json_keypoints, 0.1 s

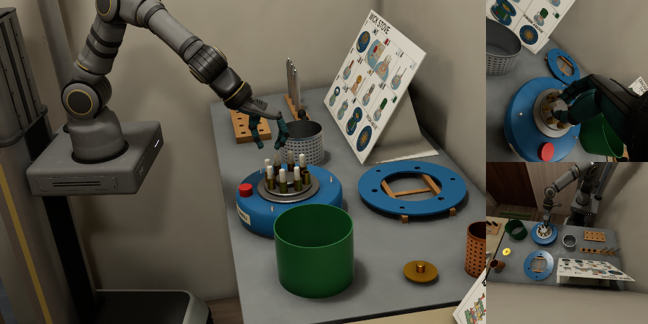R 532 -197 151, 0 0 -100, 100 1 0, 23, tips 13 21 104, 20 57 105, 5 57 105. Base. Camera 693 -1377 734, -16 87 -46, 99 13 -10
{"arm": {"points": [532.3, -197.3, 271.0, 511.0, -197.2, 151.0, 553.7, -196.9, 151.0], "thumb": [12.5, 21.4, 104.5], "index": [20.3, 56.7, 105.2], "middle": [5.2, 56.6, 104.8]}, "base": [0.0, 0.0, 0.000]}

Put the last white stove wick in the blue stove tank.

{"arm": {"points": [533.5, -144.8, 268.8, 512.1, -145.1, 148.8, 554.8, -144.1, 148.8], "thumb": [12.7, 21.1, 104.5], "index": [20.3, 56.8, 105.2], "middle": [5.2, 56.7, 104.8]}, "base": [-0.1, 0.2, 0.000]}
